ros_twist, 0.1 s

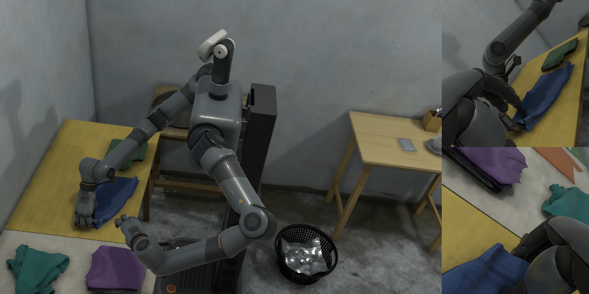R 480 191 18, 0 -6 -100, 7 100 -6, 18, tips 17 27 124, 25 63 125, 6 60 125, -14 60 121. L 284 335 154, 24 -34 -91, -52 74 -42, 80, tips 17 2 123, 28 -95 125, 6 -95 125, -17 -95 121. Base. Camera 63 1248 1384, -3 -76 -65, -99 -6 12

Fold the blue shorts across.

right_twist: {linear: {x: -0.002, y: -0.009, z: -0.003}, angular: {x: 0.00, y: 0.00, z: 0.00}}
right_gripper: {position: 0.000}
right_thumb: {thumb_x: -0.001, thumb_y: 0.013, thumb_z: 0.001}
right_index: {index_x: -0.001, index_y: -0.016, index_z: 0.002}
right_middle: {middle_x: 0.000, middle_y: -0.014, middle_z: 0.004}
right_ring: {ring_x: 0.001, ring_y: -0.015, ring_z: 0.000}
left_twist: {linear: {x: 0.000, y: 0.000, z: 0.000}, angular: {x: 0.00, y: 0.00, z: 0.00}}
left_gripper: {position: 0.080}
left_thumb: {thumb_x: 0.000, thumb_y: 0.000, thumb_z: 0.000}
left_index: {index_x: 0.000, index_y: 0.000, index_z: 0.000}
left_middle: {middle_x: 0.000, middle_y: 0.000, middle_z: 0.000}
left_ring: {ring_x: 0.000, ring_y: 0.000, ring_z: 0.000}
cmd_vel: {linear: {x: 0.000, y: 0.000}, angular: {z: 0.00}}
